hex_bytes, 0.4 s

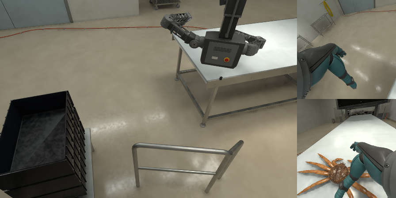R 1021 1167 2233, -11 78 62, 98 -2 20, 96, tips 15 -36 106, 21 130 107, 4 130 108, -13 130 104. L 326 1040 2086, 6 99 8, 98 -4 -22, 96, tips 15 12 123, 21 -106 124, 4 -106 125, -13 -107 122. Base. Camera 2171, 0 71 70, 100 0 0

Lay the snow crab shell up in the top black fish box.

7D48528487F981183A000800800800800800800800800800800800800800800800800800800000800800800800800800800800800800800800800800800
